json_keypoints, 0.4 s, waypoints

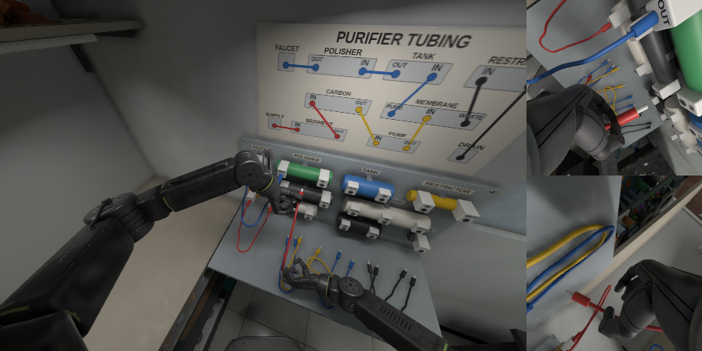R 373 -93 86, 88 47 -12, -48 82 -30, 15, tips 14 20 91, 14 58 91, 6 37 62, -8 34 55, -18 32 50. L 450 -112 334, -13 -96 -25, -10 -24 97, 0, tips 15 -33 90, 16 -46 92, 6 -38 52, -9 -36 47, -18 -35 43. Base. Head 0 44. Camera 137 -2 746, 72 0 -69, 0 -100 0
{"right": {"points": [268.0, -148.8, 100.4, 381.5, -107.1, 91.4, 364.8, -78.4, 80.9], "thumb": [14.1, 20.1, 90.5], "index": [14.1, 58.4, 91.3], "middle": [5.6, 36.7, 62.0], "ring": [-8.5, 34.2, 55.4], "little": [-18.1, 32.5, 50.1]}, "left": {"points": [465.6, 2.9, 364.4, 448.9, -114.6, 343.9, 450.8, -109.8, 324.6], "thumb": [14.5, -32.6, 89.6], "index": [15.5, -46.3, 91.8], "middle": [5.6, -38.0, 52.3], "ring": [-8.6, -36.3, 47.2], "little": [-18.3, -35.2, 42.9]}, "base": [0.0, 0.0, 0.000], "head": [-0.001, 0.759]}

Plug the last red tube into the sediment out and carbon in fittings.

{"right": {"points": [314.7, -138.9, 91.4, 425.6, -91.0, 79.3, 406.8, -63.4, 68.0], "thumb": [14.1, 20.0, 90.5], "index": [13.8, 58.2, 91.2], "middle": [5.2, 37.0, 61.8], "little": [-17.9, 32.5, 50.2]}, "left": {"points": [464.5, 3.2, 364.9, 447.7, -114.3, 344.5, 449.6, -109.5, 325.2], "thumb": [20.6, -58.7, 66.9], "index": [23.6, -18.4, 64.6], "middle": [5.6, -38.1, 52.2], "ring": [-9.0, -35.8, 46.6], "little": [-18.0, -35.2, 43.0]}, "head": [-0.003, 0.760]}
